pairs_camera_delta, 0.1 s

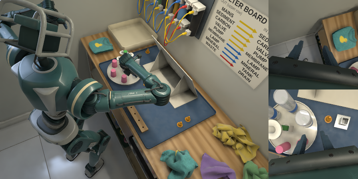R -6 -101 1214, 19 28 94, 81 49 -31, 42. L -494 -422 1264, -5 21 98, 100 5 4, 59. Base. Camera 1877, 6 -60 -80

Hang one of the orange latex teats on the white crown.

R: position x=+47 y=+19 z=+4 rotation rx=+0.1 ry=-1.2 rz=-1.6 | L: position x=+0 y=-1 z=+0 grip=+1 | base forward=+0 left=+0 turn_left=+0.0
